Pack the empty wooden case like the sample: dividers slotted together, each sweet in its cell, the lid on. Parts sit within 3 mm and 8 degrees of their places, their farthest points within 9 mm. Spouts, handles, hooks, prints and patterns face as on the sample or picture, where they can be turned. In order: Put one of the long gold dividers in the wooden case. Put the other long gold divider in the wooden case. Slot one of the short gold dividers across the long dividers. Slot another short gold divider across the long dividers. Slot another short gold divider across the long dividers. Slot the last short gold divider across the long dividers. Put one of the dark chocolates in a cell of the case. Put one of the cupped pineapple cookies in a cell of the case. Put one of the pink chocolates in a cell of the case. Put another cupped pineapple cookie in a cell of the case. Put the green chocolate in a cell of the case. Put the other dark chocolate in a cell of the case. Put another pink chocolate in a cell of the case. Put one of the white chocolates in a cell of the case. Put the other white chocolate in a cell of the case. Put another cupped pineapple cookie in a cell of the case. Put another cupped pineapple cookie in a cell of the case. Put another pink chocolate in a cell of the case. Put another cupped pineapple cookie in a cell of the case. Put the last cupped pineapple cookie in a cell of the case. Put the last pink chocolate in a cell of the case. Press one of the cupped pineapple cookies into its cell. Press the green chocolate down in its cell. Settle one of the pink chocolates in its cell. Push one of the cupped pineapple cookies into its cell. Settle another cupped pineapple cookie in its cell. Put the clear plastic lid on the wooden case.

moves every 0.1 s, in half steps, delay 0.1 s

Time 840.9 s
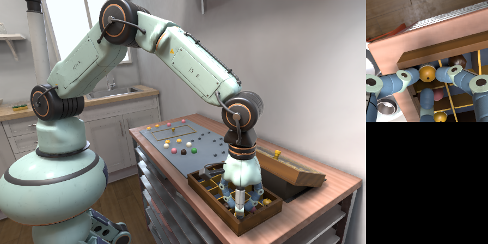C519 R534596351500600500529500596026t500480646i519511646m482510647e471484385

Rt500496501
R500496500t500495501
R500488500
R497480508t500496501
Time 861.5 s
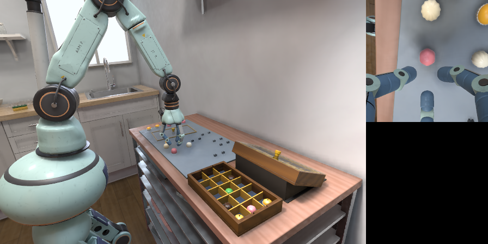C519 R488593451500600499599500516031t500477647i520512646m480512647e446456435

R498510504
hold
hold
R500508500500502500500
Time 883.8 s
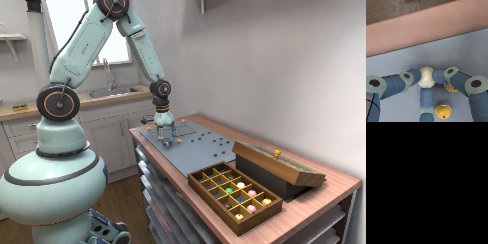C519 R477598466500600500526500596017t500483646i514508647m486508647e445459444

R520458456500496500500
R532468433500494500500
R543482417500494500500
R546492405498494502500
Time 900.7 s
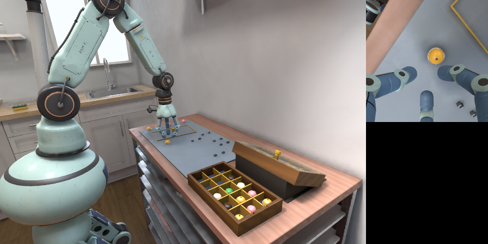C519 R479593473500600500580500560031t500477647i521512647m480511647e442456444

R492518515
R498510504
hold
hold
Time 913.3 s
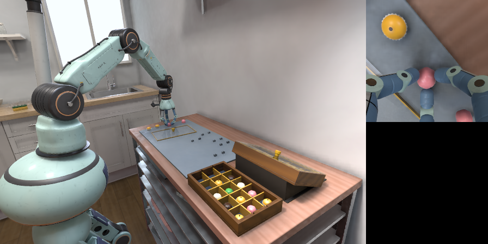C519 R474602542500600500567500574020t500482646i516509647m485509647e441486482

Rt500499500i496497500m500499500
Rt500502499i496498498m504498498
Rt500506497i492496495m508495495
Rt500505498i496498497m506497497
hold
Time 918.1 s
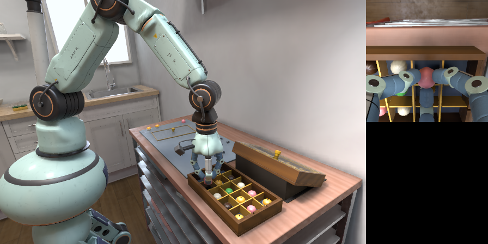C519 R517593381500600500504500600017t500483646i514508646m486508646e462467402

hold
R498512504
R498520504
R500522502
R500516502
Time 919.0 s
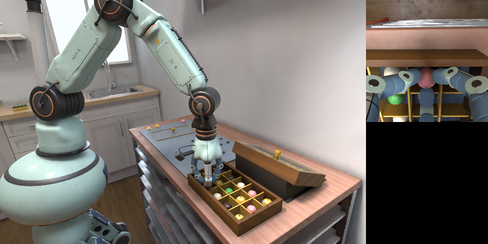C519 R517598382500600500504500600017t500483646i514508646m486508646e464469402

Rt500503499i497498499m503498499
Rt500499500i500499500m501500500
Rt500498500i502501500m498501500
Rt500496500i504502500m496502500
Rt500496500i504503500m496502500
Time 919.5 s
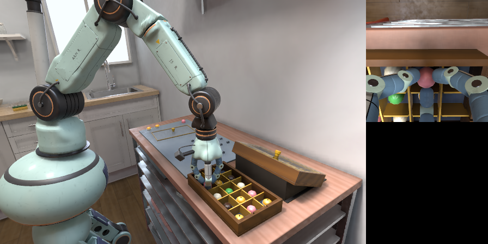C519 R517598382500600500504500600019t500481647i515508647m485508647e464469402

Rm496502500
R500500500i503503500m496502500
Rt500499500i503502500
R500496500
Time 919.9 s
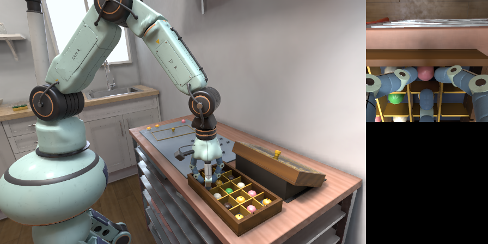C519 R517598382500600500504500600026t500478647i518510646m482510646e464469402

R500486500i503502501m497502501
R495478507m499501501
R489472521i500501500
R478474544
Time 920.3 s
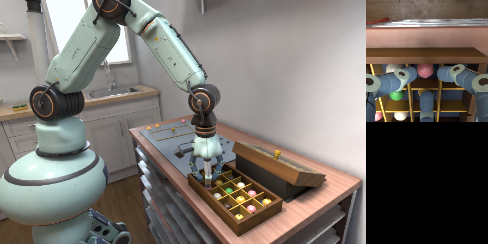C519 R516595382500600500504500600031t500477647i520511646m479511646e463467403

R467482569
R459490584
R454496593
R454498595
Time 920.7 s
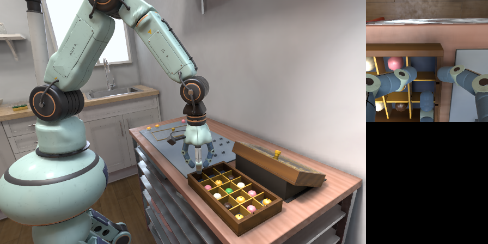C519 R509591398500600499504501600030t500477647i520512646m479511647e455460413

R454500595
R454500595i500500501
R454500595
R454500595
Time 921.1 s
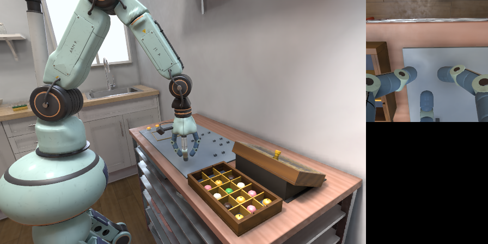C519 R498591420500600499504501600031t500477647i520512646m480511647e449456422

R454500597502498500500
R454500597
R454500595
R454500595
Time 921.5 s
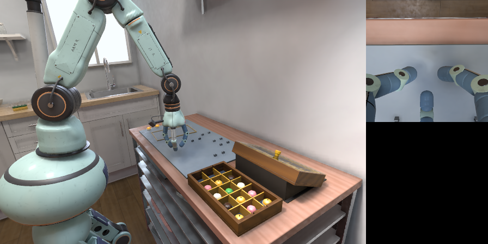C519 R489591438500600500503500600031t500477647i520512647m480511647e445454429

R454500595
R454500595500500500500
R454500595
R456500595
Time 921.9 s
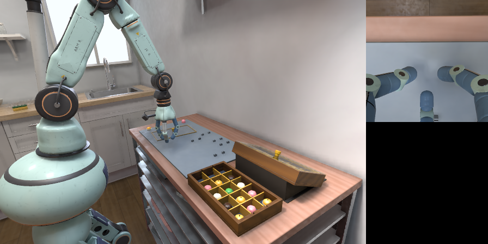C519 R479591459500600499503501600030t500477647i520512647m480511647e440453438

R456500595
R456500595
R454500595
R456500595
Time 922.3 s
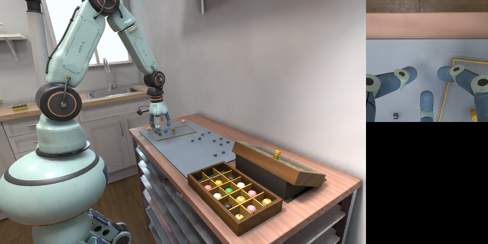C519 R469591481500600499503501600030t500477647i520512647m480511647e436455447

R456502597502498500500
R456502595
R454500597
R456500595
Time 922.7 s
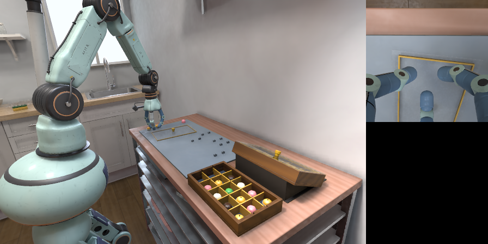C519 R458591502500600500502500600030t500477647i520512647m480511647e432458457

R456504593
R459510586
R467516570
R478518548
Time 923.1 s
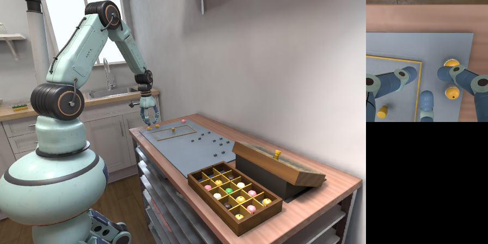C519 R447592524500600500502500600030t500477647i520512647m480511647e428465471

R489520525
R495516511
hold
hold
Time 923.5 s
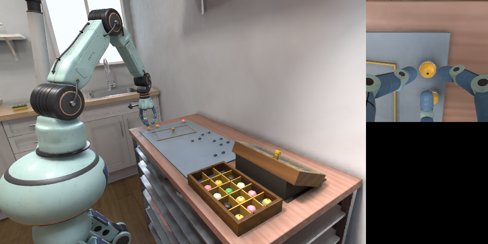C519 R445596529500600500502500600030t500477647i520512647m480511647e428468474

hold
hold
R500506500
R500514500
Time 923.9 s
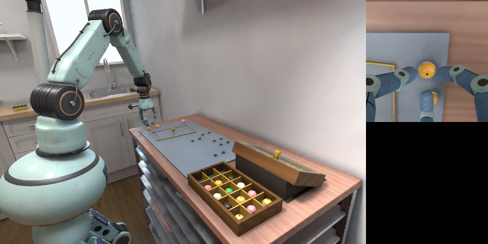C519 R445596529500600500502500600030t500477647i520512647m480511647e428468474

R500522500
R500526500
R500522500
R500514500
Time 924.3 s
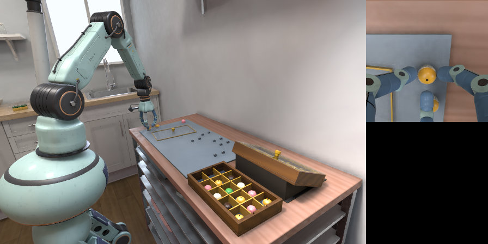C519 R445601529500600500502500600030t500477647i520512647m480511647e429471476

hold
hold
hold
Rt500505500i495497500m505497500
hold
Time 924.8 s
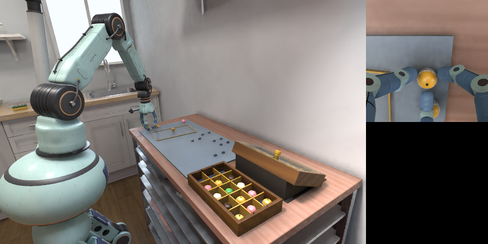C519 R445602529500600500502500600029t500478647i519512647m480511647e429472477

Rt500505500i495497500m505497500
Rt500505500i495496499m505497499
Rt500501500i498499499m502499499
Rt500503498i494496497m506497497
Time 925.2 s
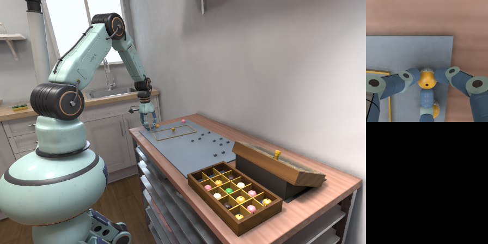C519 R445602529500600500502500600020t500482647i516509647m484509647e429472477

Rt500506496i490494495m509495495
hold
hold
Rt500506498i492495496
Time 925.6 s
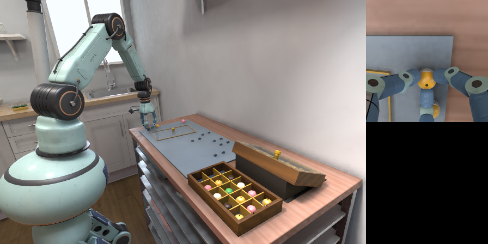C519 R445602529500600500502500600019t500483646i515509647m485508646e429472477

hold
hold
hold
hold
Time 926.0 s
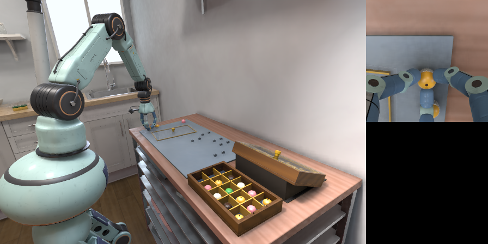C519 R445602529500600500502500600019t500483646i515508647m485508646e429472477

R500494500
R500484500
R502472496
R505458489
R514454469500498500500
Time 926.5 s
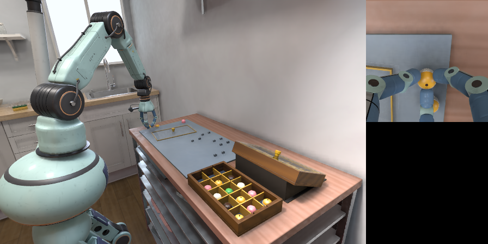C519 R445598529500600500502500600019t500483646i515508647m485508646e428470475

R527460445500496500500
R538474422500496500500
R544486409500496500500
R544496405498496500500
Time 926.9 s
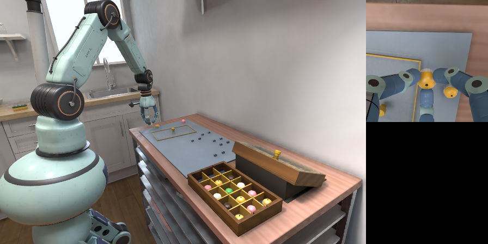C519 R452590515500600501500499600019t500483646i515508647m485508646e430460462

R546500401498494500500
R548500401498494500500
R546500401498494500500
R546500403
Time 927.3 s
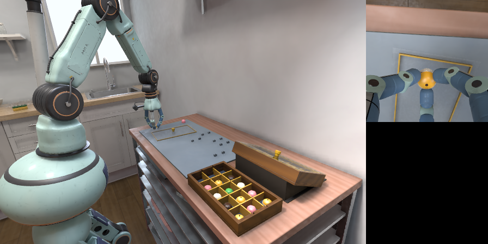C519 R462590494500600501495499600019t500483646i515508647m485508646e434455451

R546500401500496500500i491496496m507495497
R546500403500494500500
R546498401498494500500
R546500403498494500500
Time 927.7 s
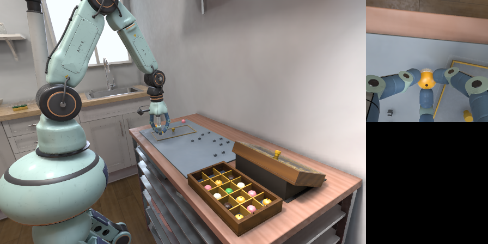C519 R471590475500600501492499600019t500483646i514509647m484508647e436453443

R548500403498494500500
R548500401498496500500
R546500403498496500500
R548500403498494500500i493494496m509496496
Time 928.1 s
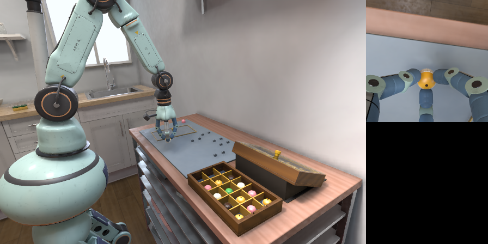C519 R482589453499600501488499599019t500483646i514509647m484508647e440453434

R548500403498494500500
R548500403498496498500
R548500403498496498500
R548500403498494500500
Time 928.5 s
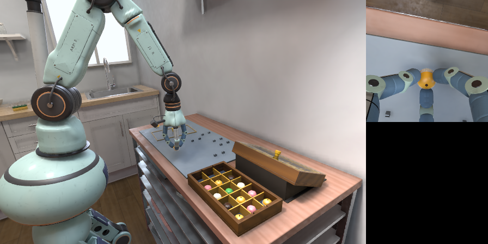C519 R494589428500600501484499599019t500483646i515508647m485508647e447454423

R548502403500494500500
R548502403500496500500
R548502403498496500500
R543504411498496500500
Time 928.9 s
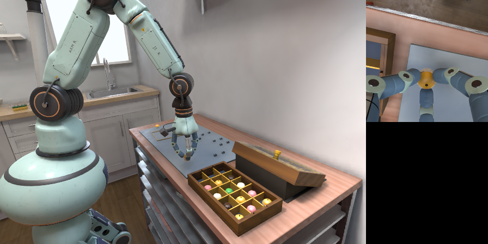C519 R503590410500600501480499598019t500482646i515508647m485508647e452457416

R535510428498496500500
R527514447
R516516470
R508512487
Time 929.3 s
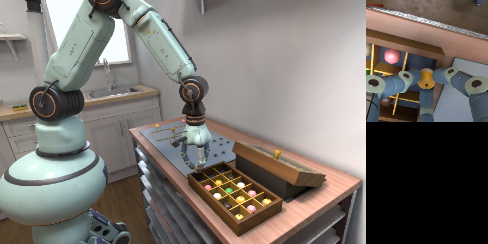C519 R511591393499600500478499597019t500482646i515508647m485508647e458462408

hold
hold
hold
R500508500
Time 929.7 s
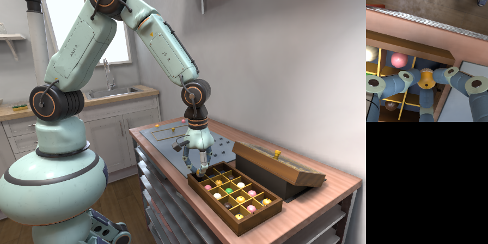C519 R512593391500600500478500597019t500482646i515508647m485508647e459463407

R502516500
R502518500
R502514500
hold
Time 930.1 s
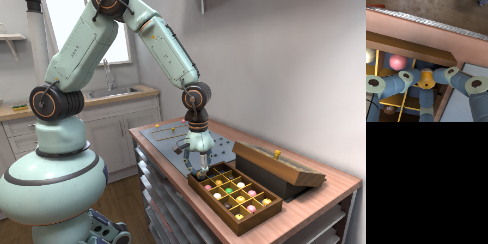C519 R512596391500600500478500598019t500482646i515508647m485508647e461465407

hold
hold
Rt500503498i496498498m504498498
Rt500499500i499500500m501500500
Rt500498500i502501500m498501500
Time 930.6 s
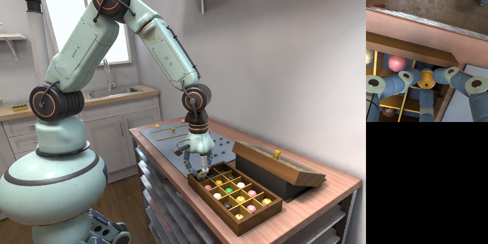C519 R512597391500600500478500598019t500482646i515509647m485508647e461465407

Rt500496500i504502500m496502500
Rt500496500m496502500
Ri504502500m496502500
Rm498502500
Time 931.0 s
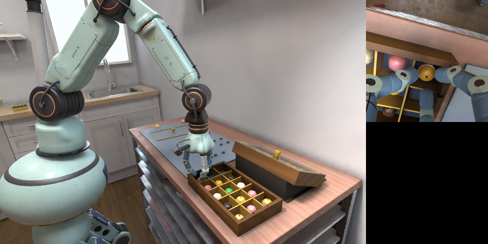C519 R512597391500600500478500598027t500478646i518510647m481510647e461465407

hold
R500496500
R498486500i502501500
R495478509i501501500
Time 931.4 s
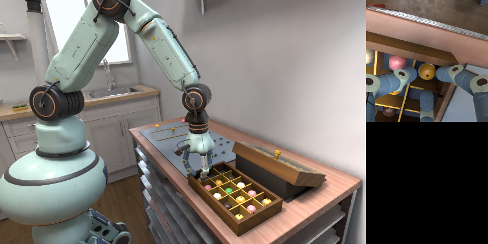C519 R512596391500600500478500598030t500477646i520511647m480512647e460465407

R489476527
R481480552500498500500
R473486575
R467494589500496500500
